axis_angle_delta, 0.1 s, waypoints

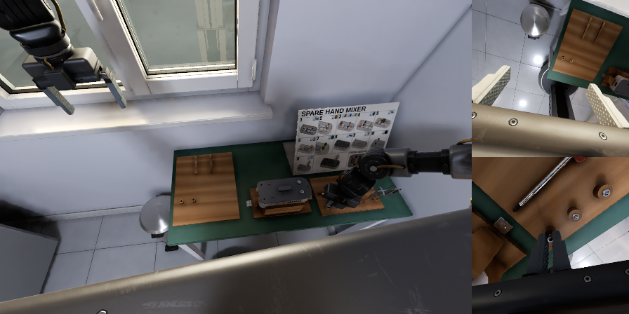R 317 -432 47, 0 0 -100, -53 -85 0, 8. L 532 252 481, 0 0 -100, 0 -100 0, 110. Base. Camera 120 -13 801, 54 -10 -84, -18 -98 0

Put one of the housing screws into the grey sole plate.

right position: 0.0 -0.1 5.7; gripper: 0.0
left position: 0.0 0.0 0.0
base: 0.0 0.0 0.0
